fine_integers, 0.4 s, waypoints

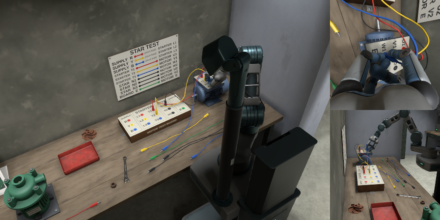R 617 -276 930, 52 12 -85, 59 -77 25, 0, tips 0 -13 157, 26 0 161, 0 -23 98, 6 0 140. Base. Camera -532 624 2006, 67 -32 -67, -49 -87 -7
61670,-27569,93041,27576,10403,8441,0,0,-1299,15689,2581,0,16121,0,-2335,9792,596,0,14048,0,0,0

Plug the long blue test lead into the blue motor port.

61409,-27792,93673,27799,9557,8583,0,0,-1912,15984,616,0,15281,0,-2394,9795,1220,0,13599,-7,0,-2
